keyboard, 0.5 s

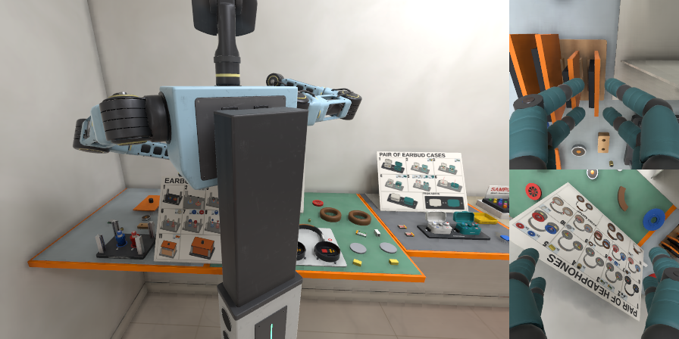R 88 211 1054, 0 100 0, -85 0 -53, 112, tips 19 -66 131, 19 66 131, -19 66 131, -19 -66 131. L -279 484 885, 0 100 0, -5 0 -100, 20, tips 19 18 131, 19 -18 131, -19 -18 131, -19 18 131. Base. Camera 590, 0 35 94, 100 0 0

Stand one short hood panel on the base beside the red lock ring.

L> a1 f21
